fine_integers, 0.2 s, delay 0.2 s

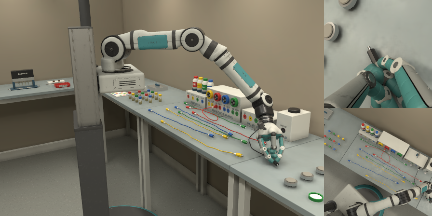R 606 -462 21, -13 -63 -77, 16 75 -64, 20, tips 0 30 91, 10 -1 148, -4 -9 129, 7 -12 111, -9 -2 147. Base. Camera -124 -1477 578, 25 93 -27, 96 -27 -3
60616,-46241,2075,-3032,-28710,10406,1968,0,2958,9137,983,-122,14785,-372,-894,12921,710,-1237,11125,-851,-181,14710,0,0,0

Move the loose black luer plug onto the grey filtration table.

60746,-46329,1572,-3013,-28736,10427,2505,0,2719,9804,404,-64,14487,-877,-1282,12260,1091,-1438,10361,-212,-88,14368,-4,-1,0
